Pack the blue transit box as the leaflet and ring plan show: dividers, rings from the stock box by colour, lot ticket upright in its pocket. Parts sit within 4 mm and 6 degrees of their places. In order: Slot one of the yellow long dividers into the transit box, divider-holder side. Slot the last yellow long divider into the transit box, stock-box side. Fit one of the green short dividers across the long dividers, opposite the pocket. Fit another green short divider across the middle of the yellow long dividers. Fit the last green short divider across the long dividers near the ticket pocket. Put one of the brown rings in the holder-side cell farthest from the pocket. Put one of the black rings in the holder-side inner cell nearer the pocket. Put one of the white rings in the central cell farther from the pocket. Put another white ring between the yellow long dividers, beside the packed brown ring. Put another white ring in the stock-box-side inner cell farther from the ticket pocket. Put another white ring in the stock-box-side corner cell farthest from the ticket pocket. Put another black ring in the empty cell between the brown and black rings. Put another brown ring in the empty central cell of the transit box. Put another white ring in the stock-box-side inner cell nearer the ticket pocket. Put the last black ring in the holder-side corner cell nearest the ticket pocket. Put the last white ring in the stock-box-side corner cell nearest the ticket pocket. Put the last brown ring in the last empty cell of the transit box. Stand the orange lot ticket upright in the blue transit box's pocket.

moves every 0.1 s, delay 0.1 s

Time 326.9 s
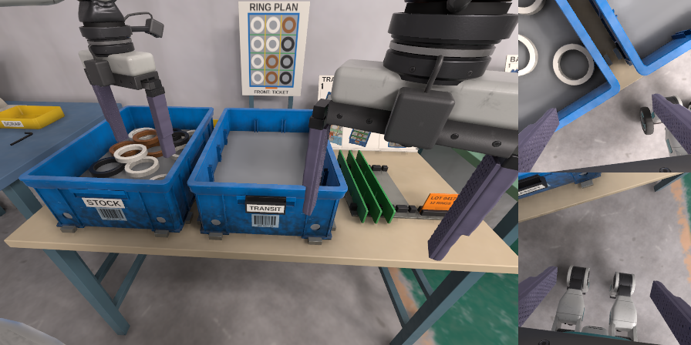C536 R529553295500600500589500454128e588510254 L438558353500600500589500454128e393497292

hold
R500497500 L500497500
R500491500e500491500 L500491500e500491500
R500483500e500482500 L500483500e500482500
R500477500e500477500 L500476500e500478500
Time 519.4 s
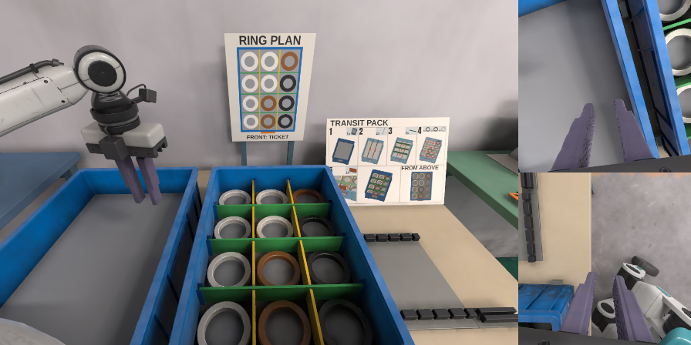C536 R580581255500600500491500400024e625524195 L436586342500600500599500487028e380538296

done
